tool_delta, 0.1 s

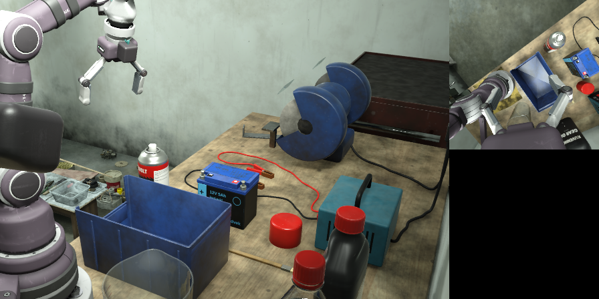R -181 251 757, -21 96 20, 74 2 68, 85. Camera 569, 1 41 91, 100 -2 0

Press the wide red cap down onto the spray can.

R479526510497489489500
